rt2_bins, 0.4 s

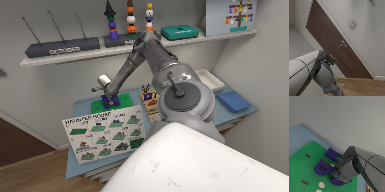R 638 -419 906, -17 14 -98, 76 -62 -21, 0, tips 17 42 134, 18 57 136, 7 48 68, -11 47 60. L 520 354 1042, 46 0 -89, -89 0 -46, 104, tips 9 10 133, 25 -112 135, 6 -113 135, -11 -113 131. Base. Head -58 47. Camera 97 -68 1570, 36 -58 -73, -85 -53 0

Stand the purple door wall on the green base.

0 128 128 127 119 117 128 255 128 128 128 128 128 128 128 128 128 128 128 128 128 128 128 128 128 128 0 128 128 128 128 128 128 128 128 128 128 128 128 128 128 128 128 128
